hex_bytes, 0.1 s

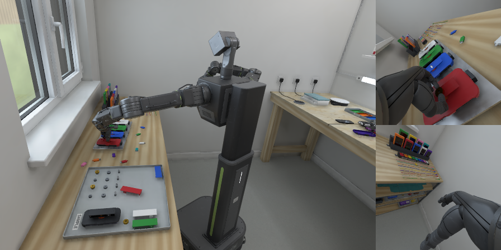R 147 442 1691, 1 100 0, -66 0 75, 81, tips 13 -11 103, 20 90 104, 5 89 105, -8 34 55, -18 33 50. L -430 681 1185, 0 100 0, 14 0 -99, 8, tips 16 -24 90, 15 -52 92, 5 -37 63, -8 -35 56, -18 -34 51. Base. Camera 1525, 3 42 91, 100 -8 0

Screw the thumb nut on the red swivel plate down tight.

800800800800800800018800800800800800800800800800800800800800800800800800800800800800FFF7F27FD7F78108007FF800800800800800800800800800800800800
